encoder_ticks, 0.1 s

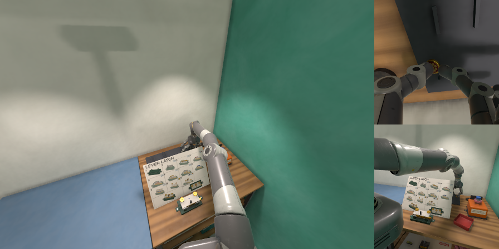R joints 13 83 38 31 -62 75 -108, 873 -43 59, 16 1 -99, -6 100 0, 7, tips 0 -17 176, 30 112 167, 0 13 177, -30 111 168. Torso joints 817. Base. Camera 28 143 906, 82 -13 -56, -15 -99 0
2195,2993,2482,2396,1348,2904,818,7,0,-17,176,30,112,167,0,13,177,-30,111,168,817,0,0,2048

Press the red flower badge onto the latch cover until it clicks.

2214,2963,2517,2433,1310,2920,830,0,0,-4,170,30,104,172,0,-1,171,-30,103,173,818,0,0,2048
